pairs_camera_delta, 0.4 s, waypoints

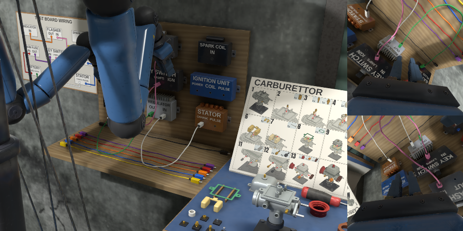R -21 -151 1419, 29 59 76, -65 -47 61, 21. L -176 -95 1523, 44 61 66, -90 36 26, 21. Base. Camera 677, 2 -93 -36

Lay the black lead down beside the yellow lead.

R: position x=+52 y=+91 z=-1 rotation rx=-5.4 ry=+15.2 rz=+19.1 | L: position x=-63 y=+37 z=+43 rotation rx=-12.8 ry=-18.9 rz=-3.4 | base forward=+0 left=+0 turn_left=+0.0
